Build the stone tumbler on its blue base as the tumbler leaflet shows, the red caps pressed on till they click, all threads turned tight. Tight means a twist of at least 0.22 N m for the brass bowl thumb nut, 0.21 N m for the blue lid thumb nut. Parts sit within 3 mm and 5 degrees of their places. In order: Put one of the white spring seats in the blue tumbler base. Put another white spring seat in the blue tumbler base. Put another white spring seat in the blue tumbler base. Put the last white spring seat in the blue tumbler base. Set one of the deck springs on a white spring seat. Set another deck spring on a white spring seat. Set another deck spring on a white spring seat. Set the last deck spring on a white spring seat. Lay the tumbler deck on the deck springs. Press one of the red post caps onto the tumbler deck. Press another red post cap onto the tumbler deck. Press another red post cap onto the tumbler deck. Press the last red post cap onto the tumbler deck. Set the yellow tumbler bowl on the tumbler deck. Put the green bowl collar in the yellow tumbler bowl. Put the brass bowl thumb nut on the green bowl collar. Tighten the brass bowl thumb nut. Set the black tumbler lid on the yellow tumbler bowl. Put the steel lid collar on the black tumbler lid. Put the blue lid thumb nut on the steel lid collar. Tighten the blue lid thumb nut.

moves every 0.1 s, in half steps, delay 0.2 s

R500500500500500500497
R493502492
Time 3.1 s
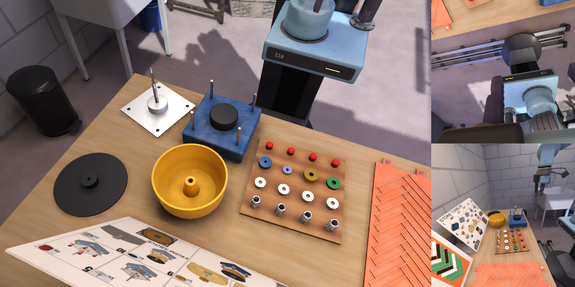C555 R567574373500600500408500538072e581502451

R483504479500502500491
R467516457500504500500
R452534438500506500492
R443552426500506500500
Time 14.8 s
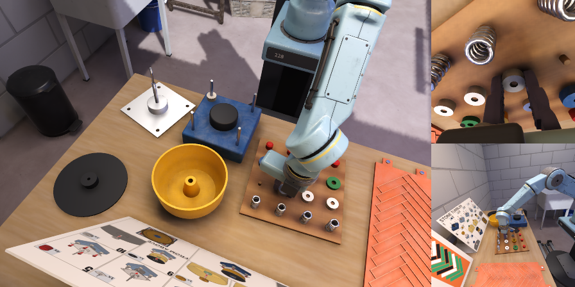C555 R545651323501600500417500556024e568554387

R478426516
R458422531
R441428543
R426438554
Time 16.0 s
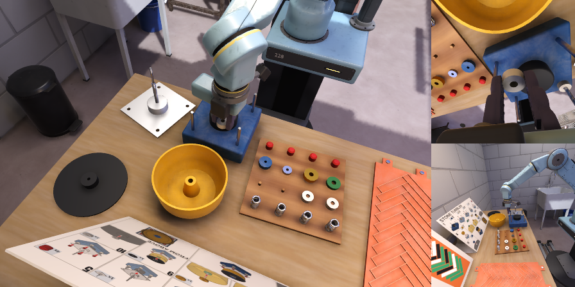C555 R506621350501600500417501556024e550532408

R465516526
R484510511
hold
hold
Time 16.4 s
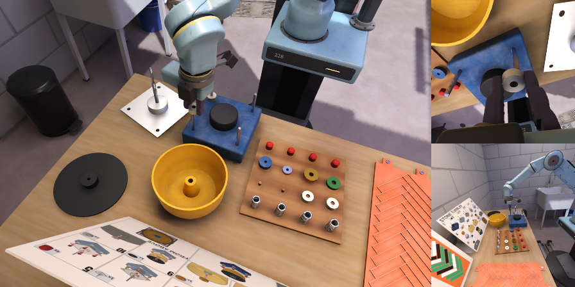C555 R493623360501600500417501556024e542533412

hold
R500502500
R502504501
R502508501
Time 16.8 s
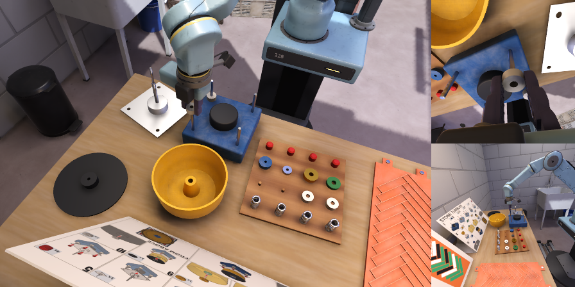C555 R492623360500600500417500556024e541533412

R500510500
R500512500
R500510500
R500506500
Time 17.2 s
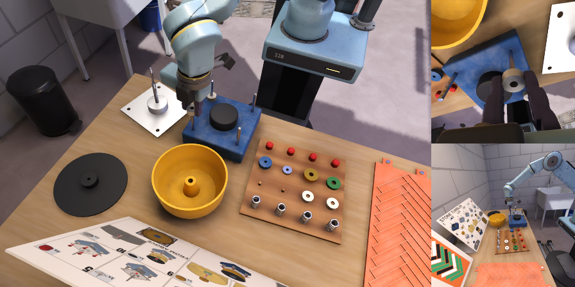C555 R492625360501600500417500556024e541534412

hold
hold
R500522500
R500546500
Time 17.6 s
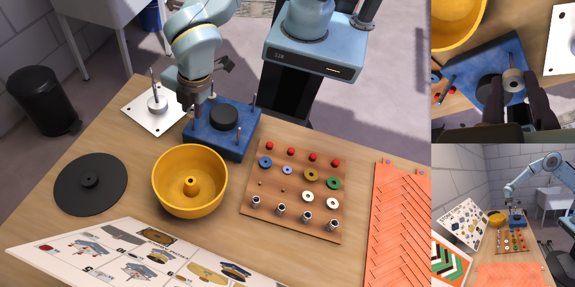C555 R492626360501600500417500556024e541534411

R498560499e493528477
R500558500
R500544500
R500526500500500500510
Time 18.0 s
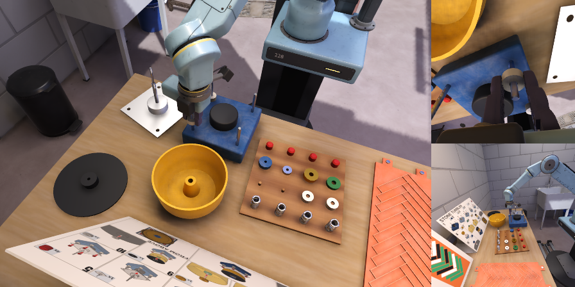C555 R492634360501600500417501556023e540538409

R500512500500500500509
hold
R500500500
hold
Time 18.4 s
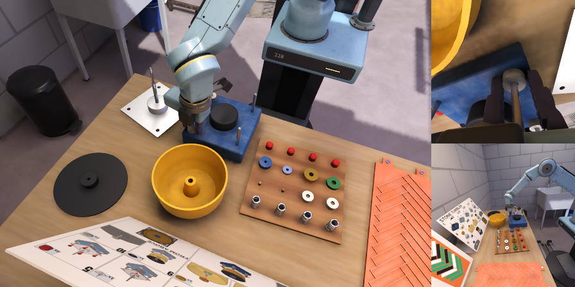C555 R492641360501600500417500556032e538541406

hold
R501480498
R504458498
R504436498
R501426498
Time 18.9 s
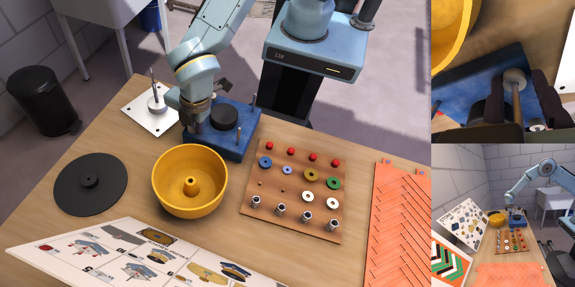C555 R492640360501600500417500556032e539540407

R508430493
R523446487
R551466466
R578480449
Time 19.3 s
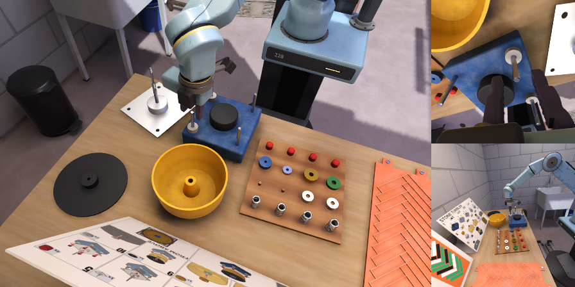C555 R493625359500600500417500556032e543534411

R594494437
R601504434
R605512432
R607520431
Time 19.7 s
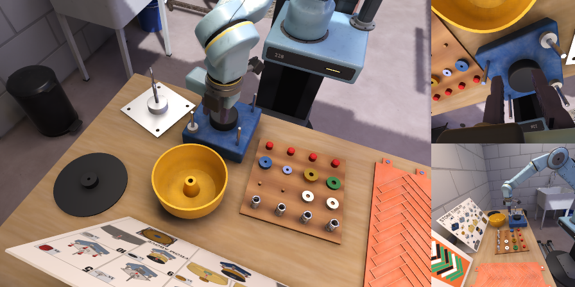C555 R508620350500600500417500556032e552531408

R603526433
R603532433
R601542434
R593552438
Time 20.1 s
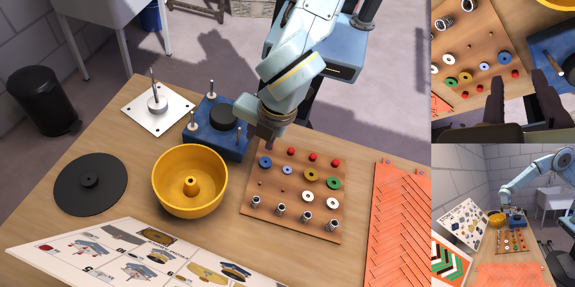C555 R532624335501600500417500556032e564535400

R582562447
R566570457499500502500
R540562475
R520548487
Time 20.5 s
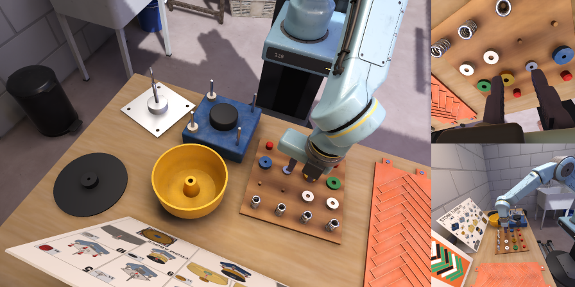C555 R553635322501600501417500556032e574545391

R506528495498500499500
hold
hold
hold
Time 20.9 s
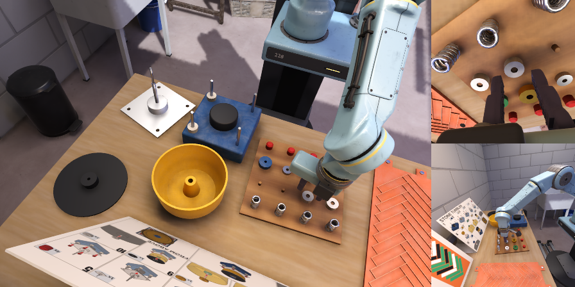C555 R558645318500600500417500556032e577553386

R500514500
R499526502500500500497
R498528503
R496520502
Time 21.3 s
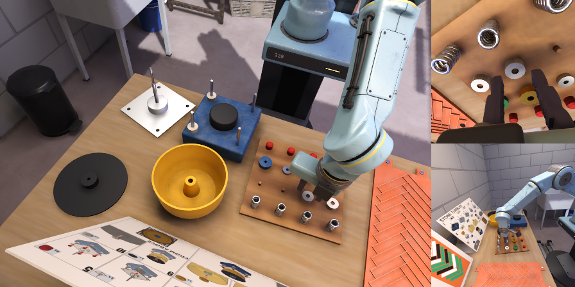C555 R558646318500600500417500556032e577553386

R496512502
R499504502
hold
R500500500500500500471
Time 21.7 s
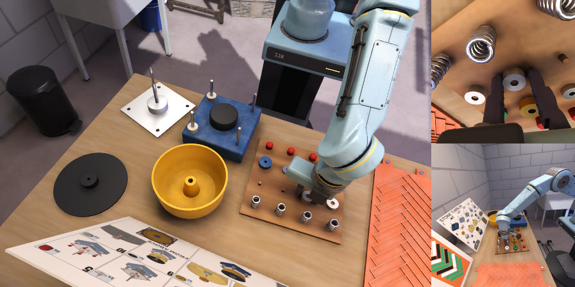C555 R558651319500600500417500556029e576555385

hold
R500500500
hold
hold
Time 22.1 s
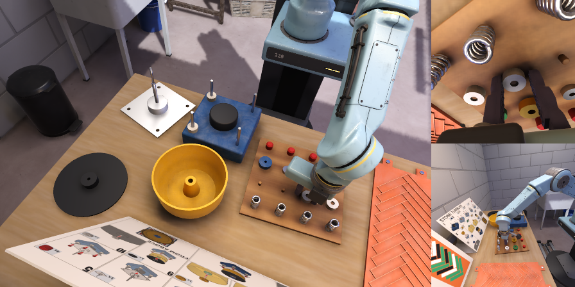C555 R558651319500600500417500556029e576555385

hold
hold
hold
hold
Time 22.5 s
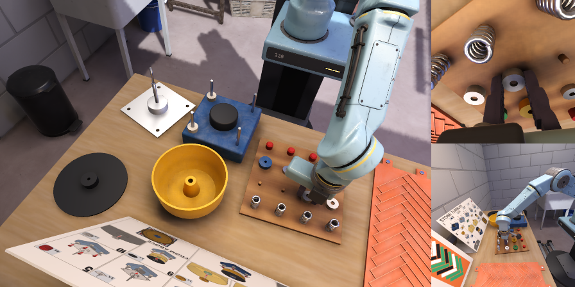C555 R558651319500600500417500556024e576555385

hold
R500482500
R499462502
R495442514
R488430526
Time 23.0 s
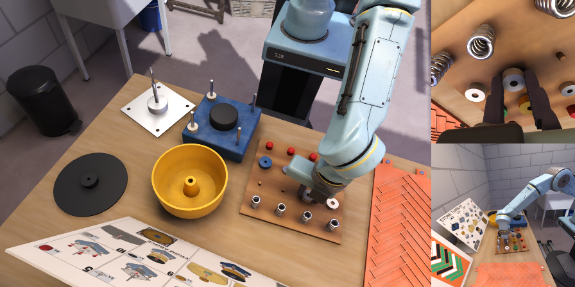C555 R558649319500600500417500556024e576555385

R476428547
R467432568
R460442585
R458452594
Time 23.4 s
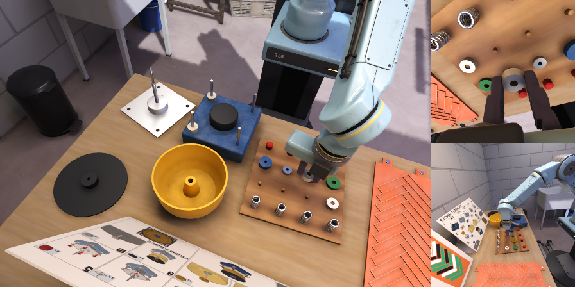C555 R554634326500600499417500556024e575543392

R455464597
R453470600
R452478602
R452484602
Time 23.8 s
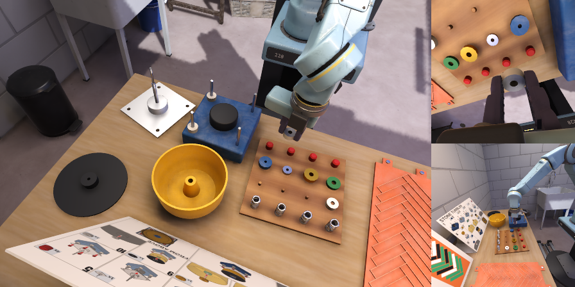C555 R544624347500600499417501556024e571527406

R455492597
R460498588
R472506562
R481510538
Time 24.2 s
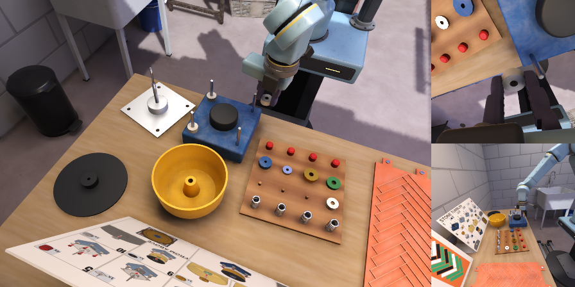C555 R534622368500600499417501556024e566517420

R491508518
hold
hold
hold
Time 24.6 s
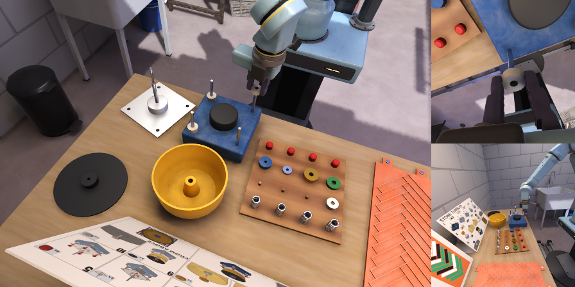C555 R530623376500600500417500556024e563515424

hold
R500504497
R500508497
R501512498
R500512500
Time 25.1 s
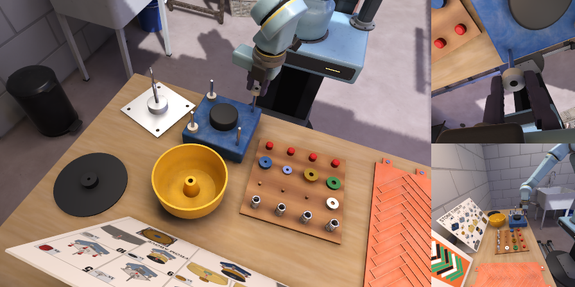C555 R530624375500600500417500556024e563515424

R500510500
R500508500
hold
R500500500
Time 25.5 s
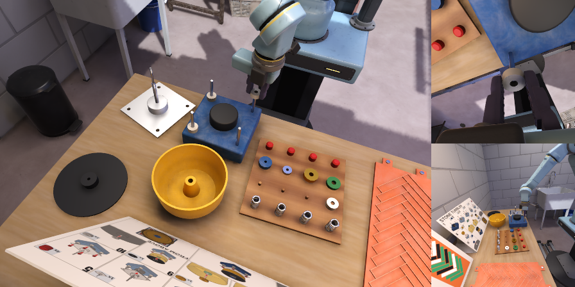C555 R530626375500600500418500557024e563516423

hold
R500500500
R500518500
R500540500
R500554500
R500556500
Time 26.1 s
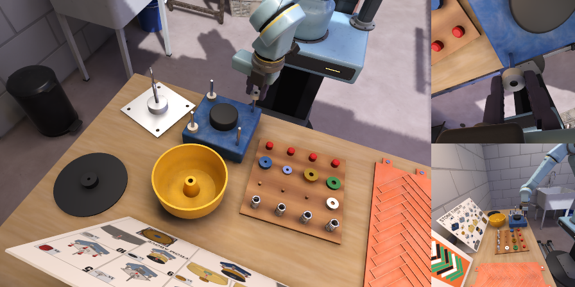C555 R530628375500600500417500556024e562517422

R500548500
R500530500500500500510
R500514500500500500508
hold
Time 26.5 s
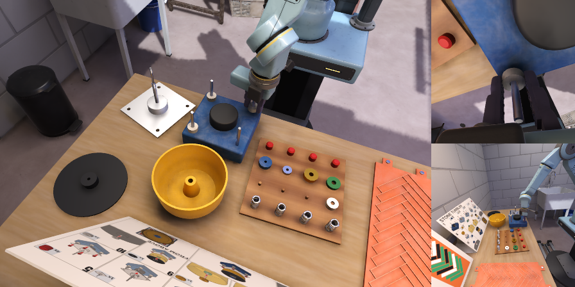C555 R530639375500600500417500556024e559523415

hold
hold
hold
R503482500
R504462498
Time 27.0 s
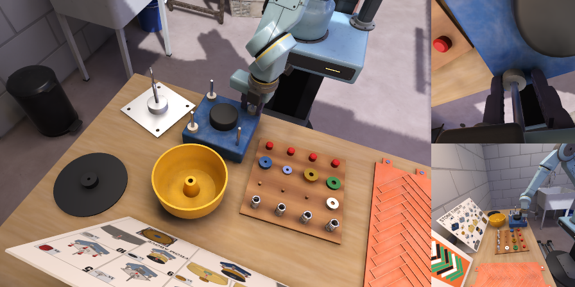C555 R530641375500600500417500556032e558524414

R501440498
R500426497
R505430494
R512446484
